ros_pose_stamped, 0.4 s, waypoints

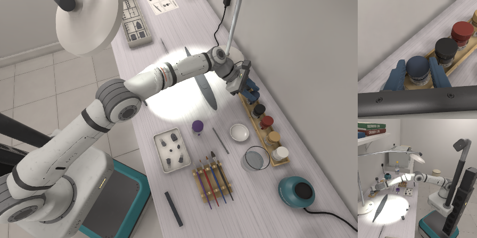R 579 674 65, 82 4 -57, 4 -100 -2, 39. Camera 515 190 718, -23 36 -91, 90 43 -6
pose: {position: {x: 0.5791, y: 0.6742, z: 0.0653}, orientation: {x: -0.886, y: -0.011, z: -0.464, w: 0.019}}
gripper: {position: 0.0386}

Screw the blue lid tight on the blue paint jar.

pose: {position: {x: 0.5802, y: 0.6731, z: 0.0640}, orientation: {x: -0.886, y: -0.011, z: -0.464, w: 0.020}}
gripper: {position: 0.0536}
